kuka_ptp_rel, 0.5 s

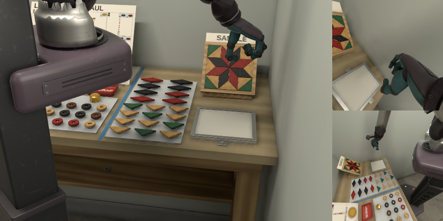R joints -1 39 -8 116 50 -14 -27, 533 -72 210, 0 0 -100, 88 -48 0, 22, tips 17 21 107, 17 72 107, 6 43 74, -10 40 66, -21 39 60. Torso joints 900. Base. Camera -315 -735 608, 57 68 -46, 76 -65 0

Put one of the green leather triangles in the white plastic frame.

PTP_REL {A1 15.12, A2 6.22, A3 19.39, A4 7.41, A5 -30.00, A6 -12.87, A7 6.09}
GRIP(21.4)
